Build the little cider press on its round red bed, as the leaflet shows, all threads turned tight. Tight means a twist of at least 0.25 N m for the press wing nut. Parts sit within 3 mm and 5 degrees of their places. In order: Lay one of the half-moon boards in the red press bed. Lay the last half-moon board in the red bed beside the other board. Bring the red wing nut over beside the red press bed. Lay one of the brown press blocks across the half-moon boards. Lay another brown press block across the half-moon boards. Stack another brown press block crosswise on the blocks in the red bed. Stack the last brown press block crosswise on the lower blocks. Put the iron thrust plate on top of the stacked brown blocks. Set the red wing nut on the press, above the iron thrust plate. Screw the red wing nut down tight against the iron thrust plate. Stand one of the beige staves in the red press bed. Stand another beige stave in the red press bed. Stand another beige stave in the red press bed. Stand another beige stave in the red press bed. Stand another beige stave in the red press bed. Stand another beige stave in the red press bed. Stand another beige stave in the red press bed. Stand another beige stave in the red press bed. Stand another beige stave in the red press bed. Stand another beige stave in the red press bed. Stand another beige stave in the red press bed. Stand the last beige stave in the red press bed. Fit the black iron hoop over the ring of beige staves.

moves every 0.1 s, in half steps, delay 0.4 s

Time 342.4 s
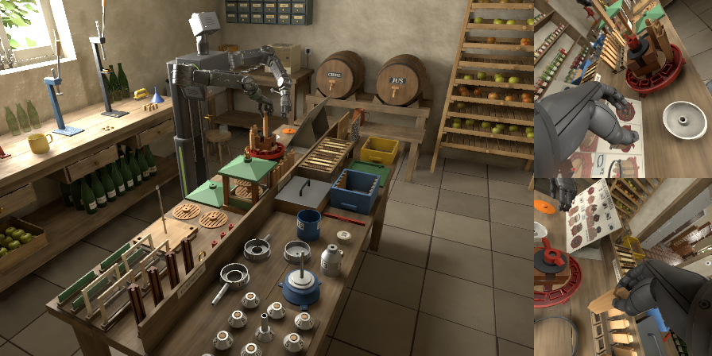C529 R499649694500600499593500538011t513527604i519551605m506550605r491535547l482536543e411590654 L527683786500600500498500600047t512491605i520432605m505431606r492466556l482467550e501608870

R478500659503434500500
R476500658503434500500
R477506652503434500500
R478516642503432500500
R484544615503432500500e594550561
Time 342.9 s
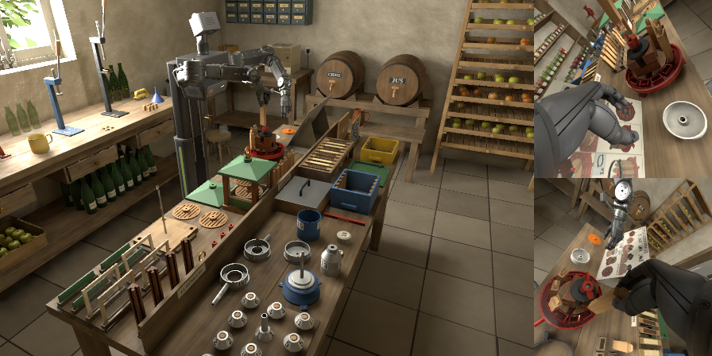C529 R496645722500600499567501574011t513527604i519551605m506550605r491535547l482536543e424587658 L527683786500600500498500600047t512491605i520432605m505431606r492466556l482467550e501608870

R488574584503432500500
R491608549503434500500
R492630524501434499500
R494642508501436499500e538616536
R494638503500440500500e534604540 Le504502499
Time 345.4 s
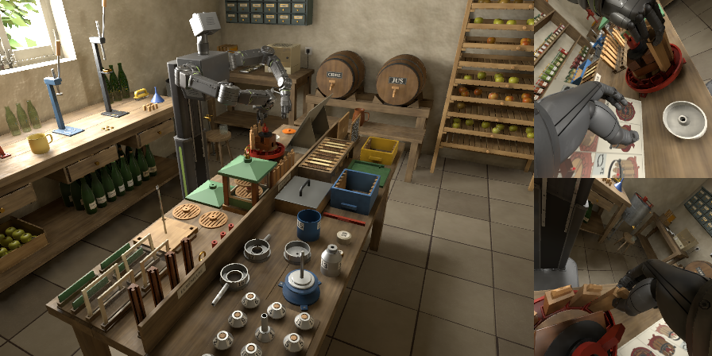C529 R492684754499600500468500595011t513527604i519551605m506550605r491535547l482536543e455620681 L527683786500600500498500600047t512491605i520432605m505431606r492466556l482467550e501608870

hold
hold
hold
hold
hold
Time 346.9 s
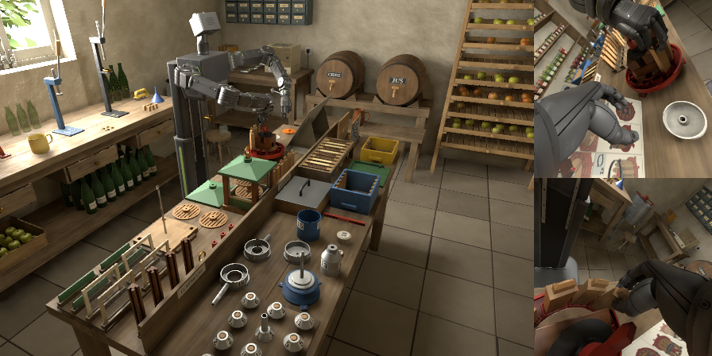C529 R492689754499600500468500595015t513525604i519552605m505552605r491535547l482536543e455623681 L527683786500600500498500600047t512491605i520432605m505431606r492466556l482467550e501608870

R463454412502558487500i500503500l500499503
R459464388502572485500
R468478374502582485500r500500502l500500501e371452404
R481492368501586483500
R499504365498586483500r500500502
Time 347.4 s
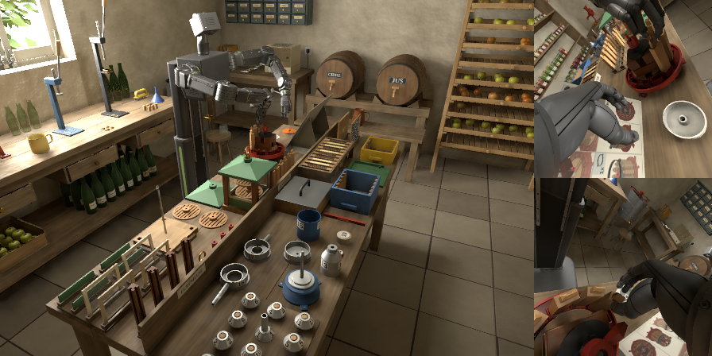C529 R490681751501600500477501597025t512520604i519559605m505558605r492534550l482534545e451617675 L527683786500600500498500600047t512491605i520432605m505431606r492466556l482467550e501608870

R509512362495586483500l500500501
R514514362492586483500l500500501
R517516359491586484500r500500501
R517518359488588487500l501500501
R519520358485588487500
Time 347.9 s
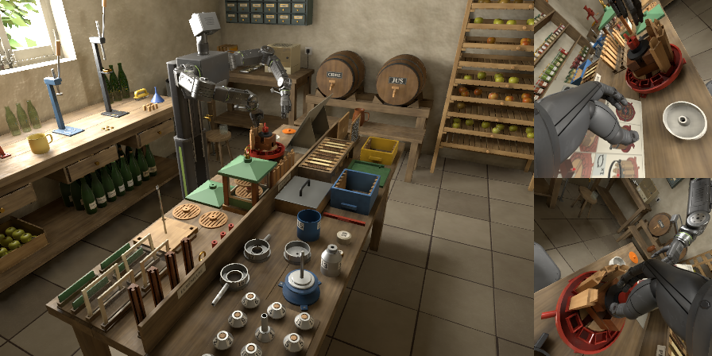C529 R486677727512599496529500596027t512519604i520560605m505559605r492534554l482533548e427608657 L527683786500600500498500600047t512491605i520432605m505431606r492466556l482467550e501608870

R522520358484590488500
R524518358482590489500
R526518357481590491500
R526518357480590494500e513524505
R524520355479590498500
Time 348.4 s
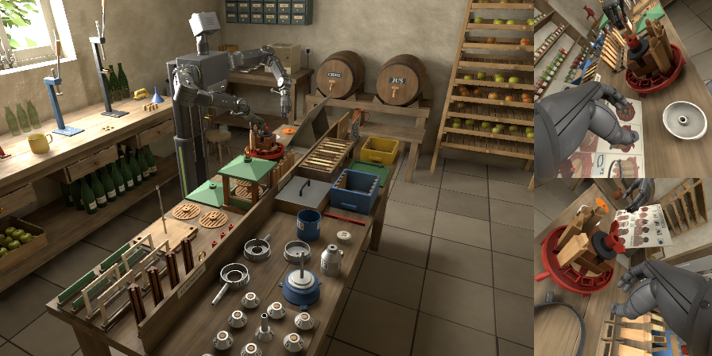C529 R490680700515597482577500564027t512519604i520560605m505559605r492534555l482533549e410611651 L527683786500600500498500600047t512491605i520432605m505431606r492466556l482467550e501608870

R526520357477588499500
R524518361479586501500
R524516369480582502500
R519514393484568504500
R515510421487552504500
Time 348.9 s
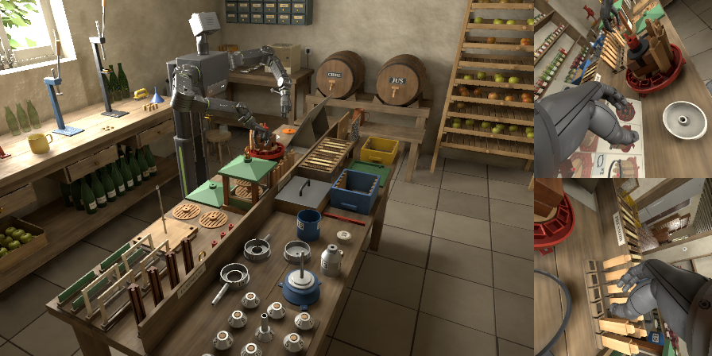C529 R494684672503594465599500510027t512519604i520560605m505559605r492534556l482533549e407617651 L527683786500600500498500600047t512491605i520432605m505431606r492466556l482467550e501608870

R508506452
R502502476496516501500
hold
hold
hold
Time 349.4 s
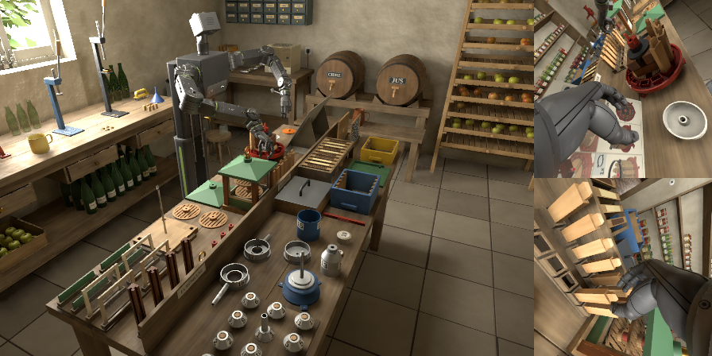C529 R498687648483589458592500461027t512519604i520560605m505559605r492534556l482533549e416620654 L527683786500600500498500600047t512491605i520432605m505431606r492466556l482467550e501608870

hold
R499506501
R499512501e508500503
R500524503
R500534503t500502500i500497500m500497500
R497544503t500505500i500495500m500495500
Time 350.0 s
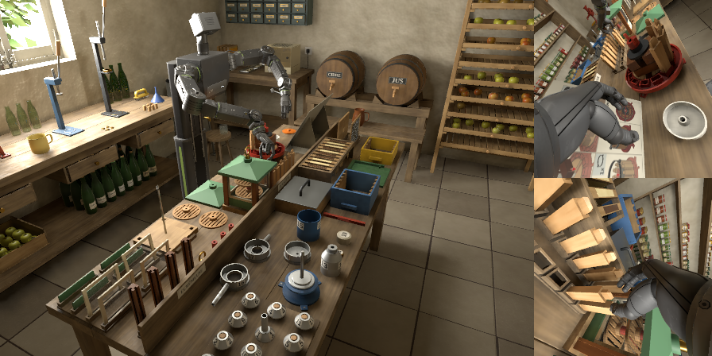C529 R499688644479588458589500455027t512519604i520560605m505559605r492534556l482533549e418621654 L527683786500600500498500600047t512491605i520432605m505431606r492466556l482467550e501608870

R499546501i500495500m500495500
R499538501t500504500i500495500m500495500
R499528501t500504500i500495500m500495500
Ri500495500m500495500
Rt500504500i500495500m500495500
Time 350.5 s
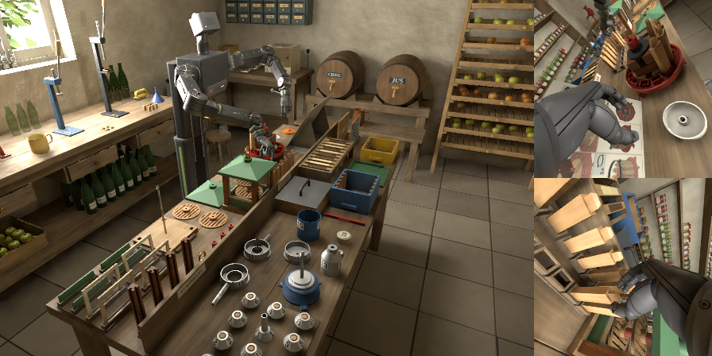C529 R499693645479588458589500455023t512521604i520558605m505557605r492534556l482533549e420623655 L527683786500600500498500600047t512491605i520432605m505431606r492466556l482467550e501608870

R497502500t500501500i500499500m500499500
Rt501509497i500496498m500496498r500500499
Rt502518494i499493497m499493496r500500497l500500498
Rt503522492i498490496m499491495
Rt502520492
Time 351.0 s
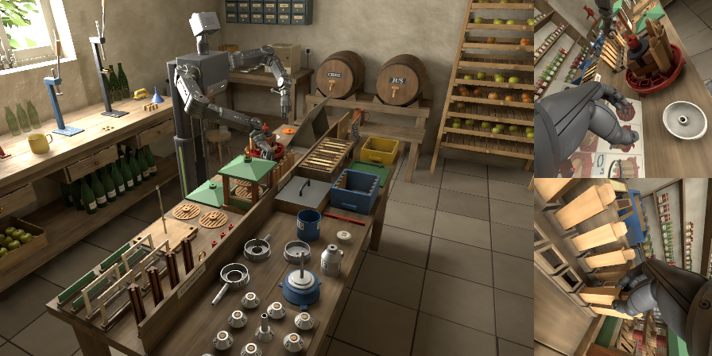C529 R499698645479588458589500455013t512525605i520551606m506551606r492534556l482533549e421626656 L527683786500600500498500600047t512491605i520432605m505431606r492466556l482467550e501608870

Rt503520492i498490496m499490495r500500498l501500498
Rr500500498
Rr500500498l501500498
hold
Rt502519493r500500498l500500498
hold
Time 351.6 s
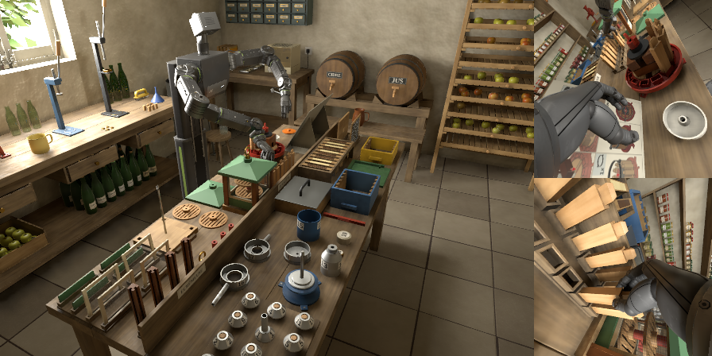C529 R499698645479588458589500455010t512527604i519551605m505550605r492534553l482533547e421626656 L527683786500600500498500600047t512491605i520432605m505431606r492466556l482467550e501608870

R497492500
R499482501r500501498l500501499
R501464507500498500500
R505448517500492500500
R514432539500482500500e499466493
R523420563500472500500e506460495
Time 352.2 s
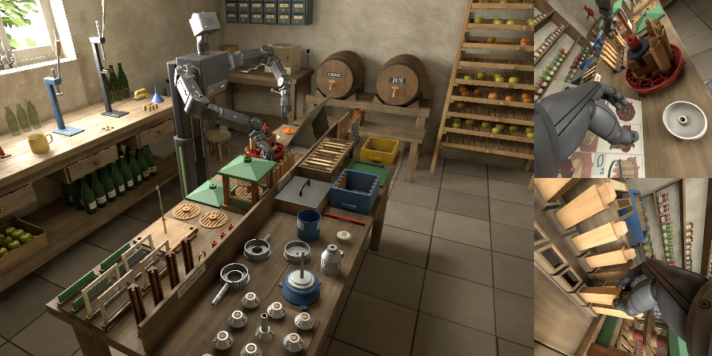C529 R499698645479588458589500455010t512527604i519551605m504550605r492533549l482533544e421626656 L527683786500600500498500600047t512491605i520432605m505431606r492466556l482467550e501608870

R533412583500462500500
R540408599500456500500
R544404609500452500500
R543404612500450500500
R545404614500448500500e535458511
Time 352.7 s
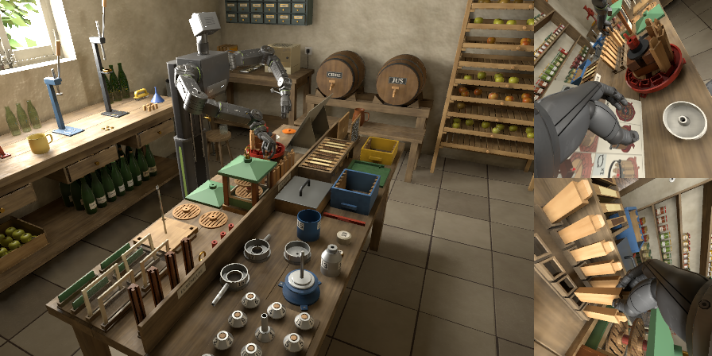C529 R502687651483588456593500464010t512527604i519551605m504550605r492534548l482534544e420621655 L527683786500600500498500600047t512491605i520432605m505431606r492466556l482467550e501608870

R545404614500448500500e540452514
R540408615500448500500t501519493r500501499l500501499
R535416618500448500500
R519432624500448500500
R502452632500448500500
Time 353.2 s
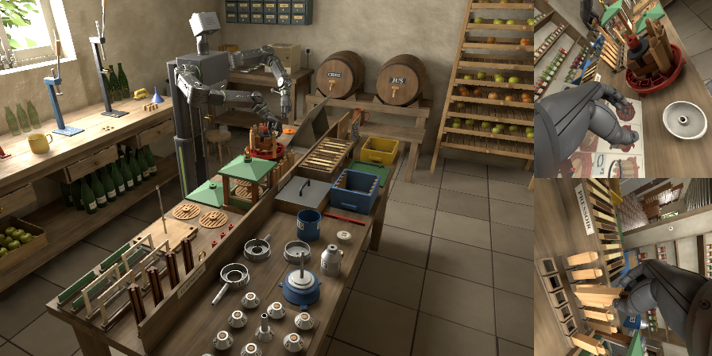C529 R511669672498588453600500496010t512527604i519551605m504550605r492534548l482534544e424614656 L527683786500600500498500600047t512491605i520432605m505431606r492466556l482467550e501608870

R481472639500448500500r499501500e529482517
R467486644500448500500
R458494647501450501500
R457498648501450501500
R457500648503448500500
